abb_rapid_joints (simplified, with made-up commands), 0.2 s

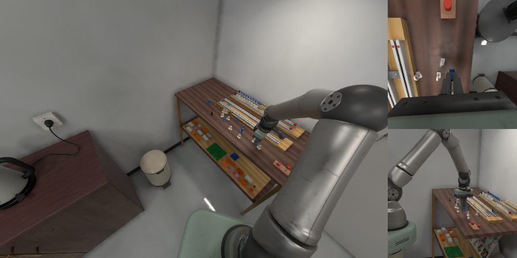R joints 20 38 19 103 -18 41 -51, 555 -54 892, 0 0 -100, -86 52 0, 4. Torso joints 536. Base. Camera 7 171 1544, 63 18 -75, 27 -96 0
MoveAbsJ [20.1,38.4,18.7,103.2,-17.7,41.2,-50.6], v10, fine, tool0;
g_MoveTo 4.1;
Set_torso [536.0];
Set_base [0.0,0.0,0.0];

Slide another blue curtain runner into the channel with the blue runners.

MoveAbsJ [23.5,40.5,18.6,97.7,-17.3,44.6,-54.5], v300, fine, tool0;
g_MoveTo 0.0;
